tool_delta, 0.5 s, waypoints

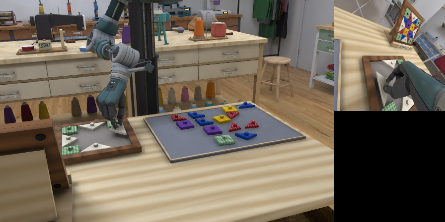R -171 403 931, 2 100 -1, -46 0 -89, 2, tips 17 34 125, 16 56 125, 7 45 63, -10 42 56, -22 42 51. Base. Camera 458, -1 36 93, 100 2 0

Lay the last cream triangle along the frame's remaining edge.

R499497514500500503498t502516495i503486495m500500500r500500500l501499500 B500500500
